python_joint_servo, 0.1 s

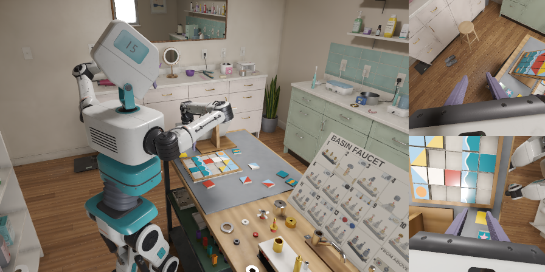R joints 101 13 -106 91 -79 77 20, 444 -13 68, 0 0 -100, -82 57 0, 55. L joints 137 55 -102 101 95 -96 57, 502 320 370, 48 13 -87, 26 -97 0, 55. Torso joints 374. Base. Camera -624 -900 850, 72 52 -45, 59 -81 1
right.servo_j([1.766, 0.224, -1.849, 1.594, -1.385, 1.339, 0.355])
right.gripper.move(0.055)
left.servo_j([2.397, 0.963, -1.785, 1.763, 1.665, -1.676, 1.003])
left.gripper.move(0.055)
torso.move(0.374)
base.move(0.000, 0.000, 0.000)

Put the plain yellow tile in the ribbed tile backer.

right.servo_j([1.744, 0.139, -1.846, 1.530, -1.387, 1.334, 0.408])
right.gripper.move(0.064)
